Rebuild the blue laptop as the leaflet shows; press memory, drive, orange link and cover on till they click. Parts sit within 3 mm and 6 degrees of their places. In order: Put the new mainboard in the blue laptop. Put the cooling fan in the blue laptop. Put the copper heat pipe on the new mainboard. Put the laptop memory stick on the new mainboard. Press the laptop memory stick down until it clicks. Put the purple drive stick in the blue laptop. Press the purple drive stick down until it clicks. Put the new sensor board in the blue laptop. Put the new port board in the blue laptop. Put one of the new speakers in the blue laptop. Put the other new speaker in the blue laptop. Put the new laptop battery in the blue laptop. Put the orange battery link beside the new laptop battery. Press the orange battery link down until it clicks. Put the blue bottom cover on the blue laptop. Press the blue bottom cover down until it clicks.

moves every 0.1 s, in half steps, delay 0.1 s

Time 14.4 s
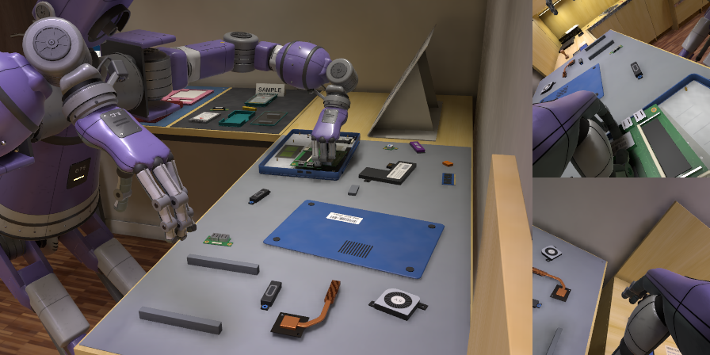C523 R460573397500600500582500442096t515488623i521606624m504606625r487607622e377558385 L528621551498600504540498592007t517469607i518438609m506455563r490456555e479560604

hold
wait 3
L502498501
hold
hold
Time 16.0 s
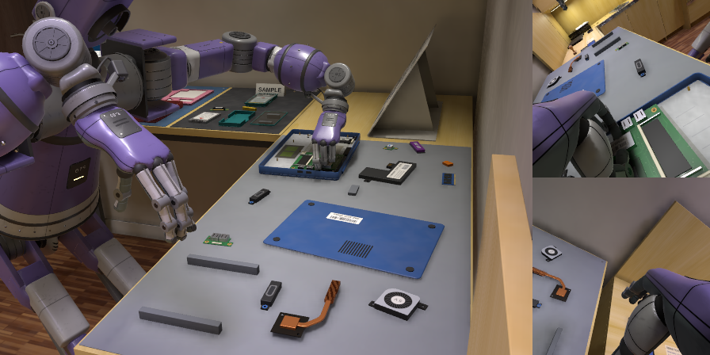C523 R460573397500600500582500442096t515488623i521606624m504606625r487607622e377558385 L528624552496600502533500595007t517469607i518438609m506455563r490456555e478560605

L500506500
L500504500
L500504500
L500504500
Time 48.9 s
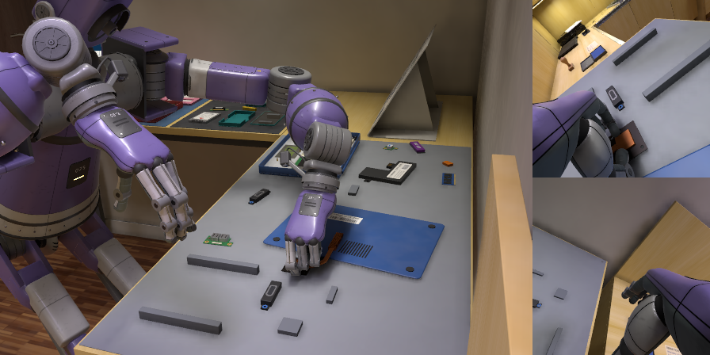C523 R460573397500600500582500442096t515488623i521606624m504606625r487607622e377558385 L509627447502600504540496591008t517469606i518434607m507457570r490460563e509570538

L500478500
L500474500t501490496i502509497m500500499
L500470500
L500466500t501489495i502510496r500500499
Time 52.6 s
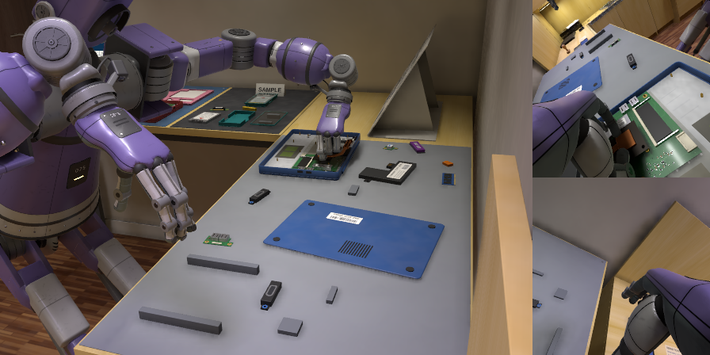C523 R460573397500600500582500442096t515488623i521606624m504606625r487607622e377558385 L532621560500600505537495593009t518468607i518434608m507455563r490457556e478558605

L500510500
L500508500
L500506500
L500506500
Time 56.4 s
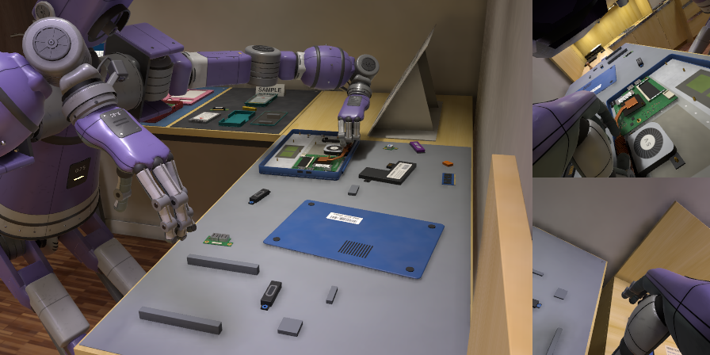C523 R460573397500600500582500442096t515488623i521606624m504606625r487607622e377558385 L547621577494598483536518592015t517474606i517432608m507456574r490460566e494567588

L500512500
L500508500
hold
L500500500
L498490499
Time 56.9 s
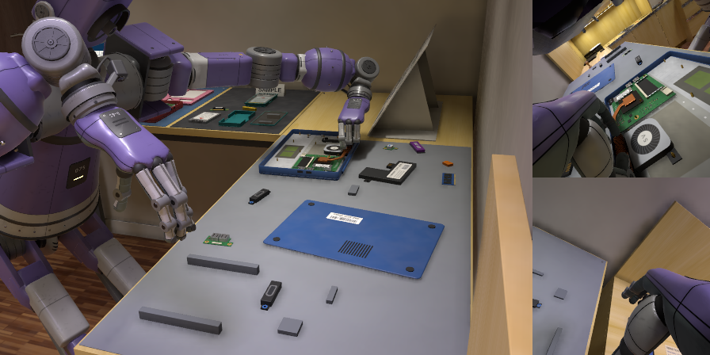C523 R460573397500600500582500442096t515488623i521606624m504606625r487607622e377558385 L547622578494599484536517592015t517474605i517432608m507456574r490460566e494567588

L498478499
L500468500
L500462500
L500460500
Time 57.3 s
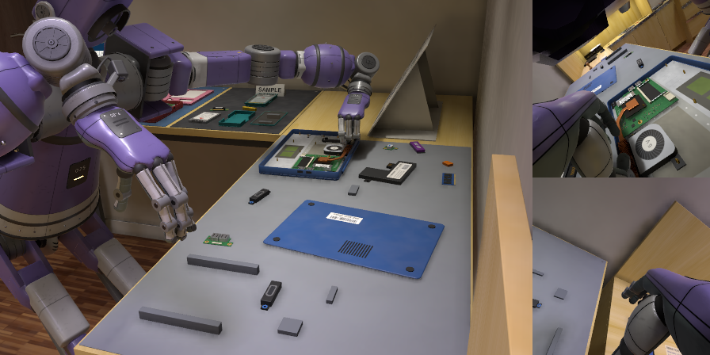C523 R460573397500600500582500442096t515488623i521606624m504606625r487607622e377558385 L547617578494599484536517592015t517474606i517432608m507456574r490460566e493565590

L500472500
hold
hold
hold
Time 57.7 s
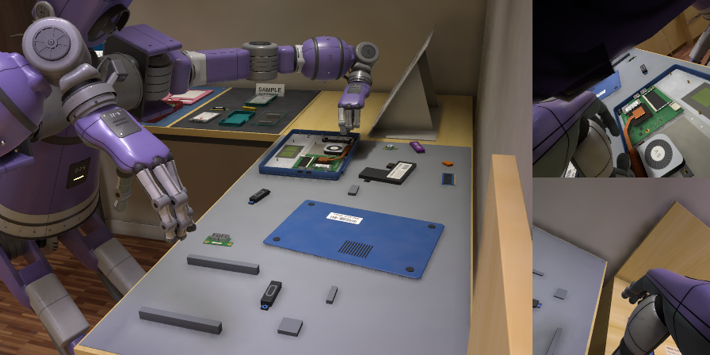C523 R460573397500600500582500442096t515488623i521606624m504606625r487607622e377558385 L547612578494599484536517592015t517474606i517432608m507456574r490460566e493564591

hold
hold
hold
L501500498
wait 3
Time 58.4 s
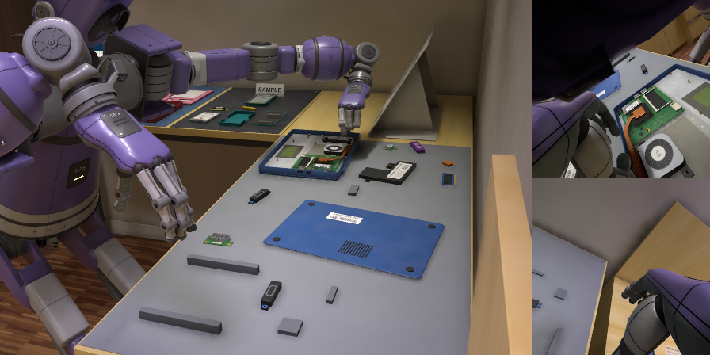C523 R460573397500600500582500442096t515488623i521606624m504606625r487607622e377558385 L547612577494598484536517592015t517474606i517432608m507456574r490460566e493564591

L491506488501500498500t500496500i500505500
L479512477505500496500t501495500i501505500
L474514471508500496500i501505500
L473512470507500498500t500497500i501505500
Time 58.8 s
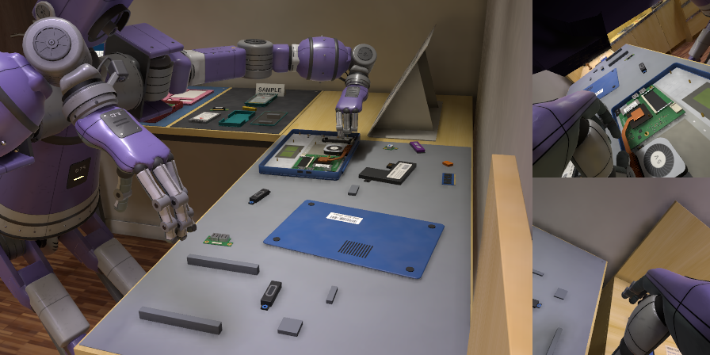C523 R460572397500600500582500442096t515488623i521606624m504606625r487607622e377558385 L544614574495599488536513592009t518470606i518436608m507456574r490460566e487562597

L474512471507500498500i501505500
L474514471507500498500t500499500i500504500
L474514471505500496500t500498500
L476512472505500496500t500497500
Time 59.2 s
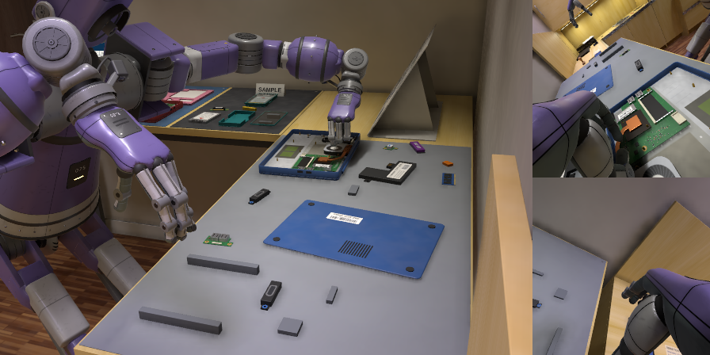C523 R460573397500600500582500442096t515488623i521606624m504606625r487607622e377558385 L538617567498600493536508593004t518468606i518441608m507456574r490460566e482559602

L476512472507500498500t500499499i500502499
L477514471507500498500t500495497i501506497m500500498r500500498
L476514472507500498500t500500499i500501500m500500501r500500501
L477512473505500496500t501496498i501504498m500500499r500500499
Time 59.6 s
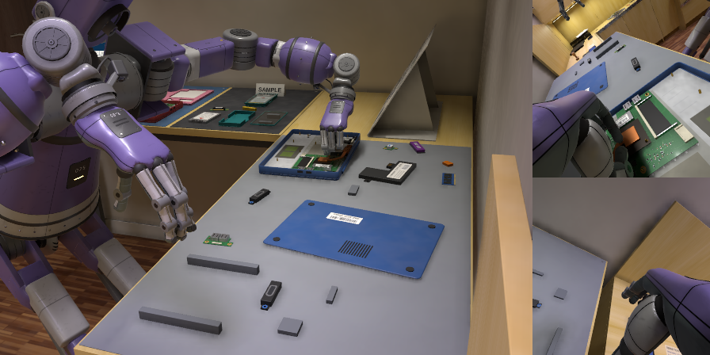C523 R460573397500600500582500442096t515488623i521606624m504606625r487607622e377558385 L533620561500600498536502593000t518464605i519445606m507456573r490460565e478557605

L485508484t500500502i499497502m500500502r500500501
L495502494
hold
Li500498500
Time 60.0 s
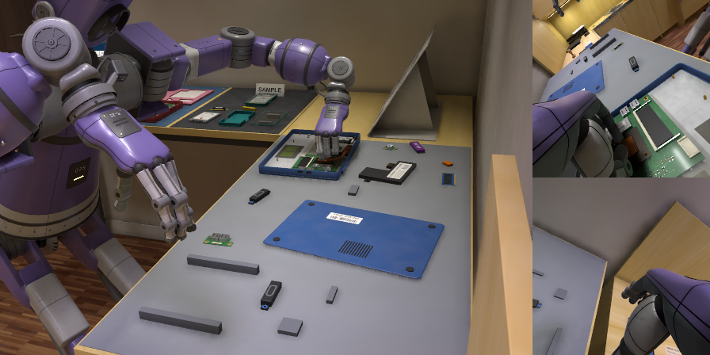C523 R460573397500600500582500442096t515488623i521606624m504606625r487607622e377558385 L531621559501600499536500593000t518464606i518442608m507456575r490460566e477557606

L500500500
L500504500
L500508500502500501500
L500510500
L500510500
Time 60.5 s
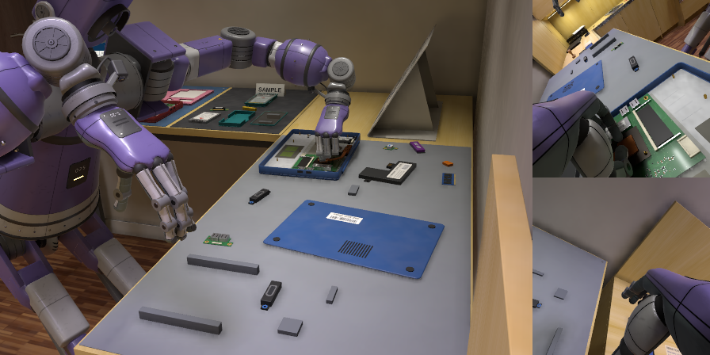C523 R460573397500600500582500442096t515488623i521606624m504606625r487607622e377558385 L531622559500600500536500593001t518464607i519441608m507456575r490460566e478557605

L500510500
L500512500
L499516502t500501501
L499518502
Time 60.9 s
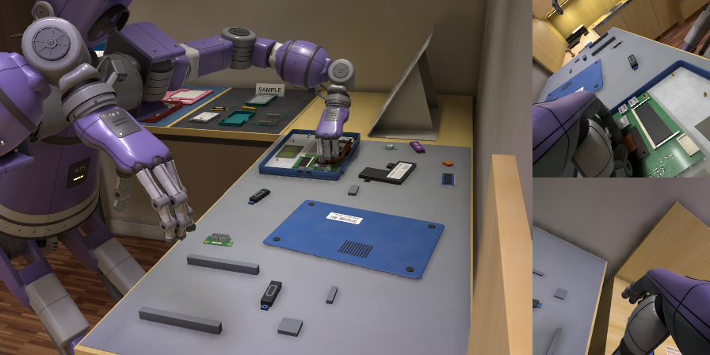C523 R460572397500600500582500442096t515488623i521606624m504606625r487607622e377558385 L532623559500600500536500593000t518464605i519441607m507456575r490460566e478557605

L499522502t500502502
L499524502
L499528502t500497501i500503500m500500498r500500499
L500530503t501493499i501507498m500500497r500500497
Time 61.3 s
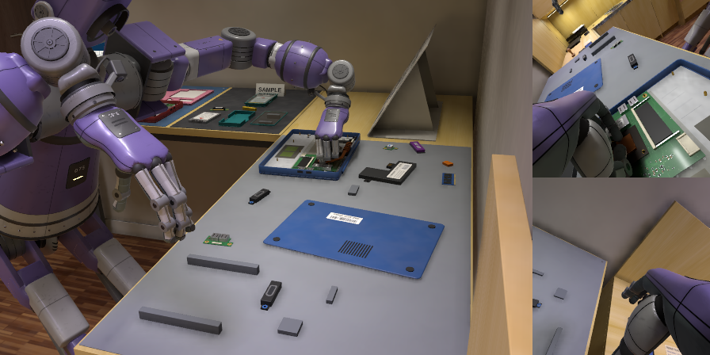C523 R459573397500600500582500442096t515488623i521606624m504606625r487607622e377558385 L531624559501600500536500593000t517464604i519442606m507456575r490460566e478557605

L502500501500500500500t502489497i502510496m500500497
L502498504m500500497r500500497
Lt501493497i501507497m500500497r500500497
Lm500500497
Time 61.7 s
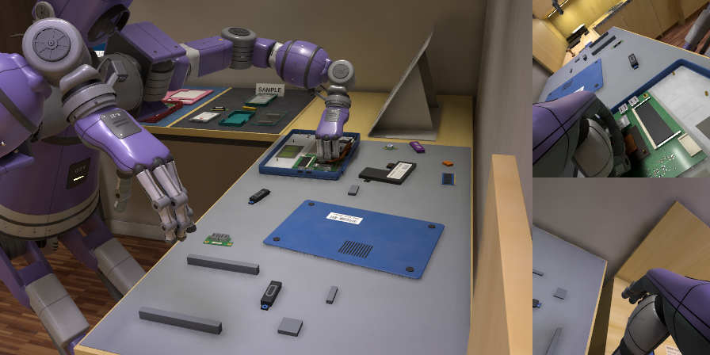C523 R460573397500600500582500442096t515488623i521606624m504606625r487607622e377558385 L532624559501600499536500593000t518458603i520447604m507456571r490460562e478557605

Lm500500497r500500497
Li501506497m500500497r500499497
L499502502t501496498i501504499m500500497
L499508502t501499499i500501500m500500497r500499498
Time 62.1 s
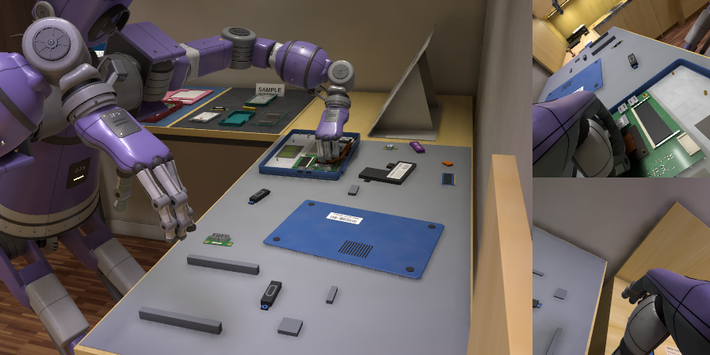C523 R460572397500600500582500442096t515488623i521606624m504606625r487607622e377558385 L532624559501600499536500593000t518458604i519447605m507456567r490459559e478557605

L499514502t501501500i500499501m500500497r500499498
L499516502502502501500t500502501i499498502
L499512502t500503502i499497503m500499499r500499500
L500498503m500500501r500500501
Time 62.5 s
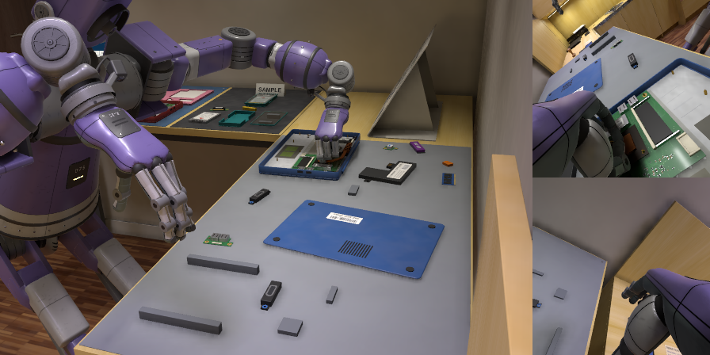C523 R460572397500600500582500442096t515488623i521606624m504606625r487607622e377558385 L531624559501600499537500593000t518459603i520447604m507456564r490458556e478557605

L500482503t500504503i499496503m500500503r500500503
L500466500m500501504r500501503
L498454499t500504502i500497502m499500506r500501506
L501452498i500498501r500501506
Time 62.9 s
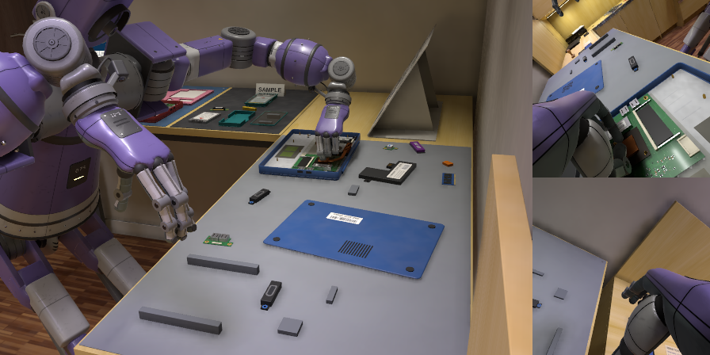C523 R460573397500600500582500442096t515488623i521606624m504606625r487607622e377558385 L531619560500600500537500593000t518462605i519443607m507456567r490459559e477556606

L501464498t500502501m500500503r500501505
L500482500m500500502r500501503
Lm500500502
Lm500500502r500500501
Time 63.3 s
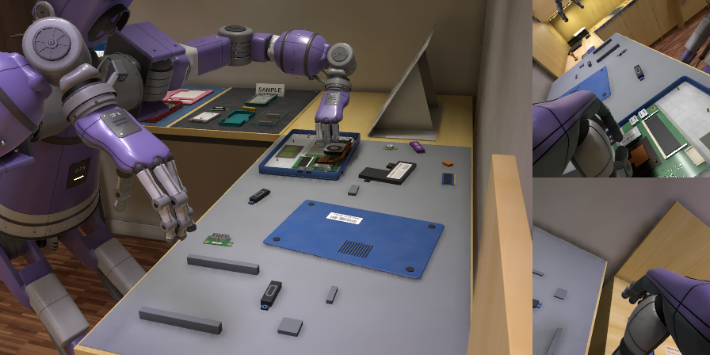C523 R460573397500600500582500442096t515488623i521606624m504606625r487607622e377558385 L531613559500600500537500593001t518465607i519441608m506456572r490460566e477555606

L500500500t500504500i499496500m500500502
Lt499510501i498490500m500500502
hold
Li499494500
Lt500502499
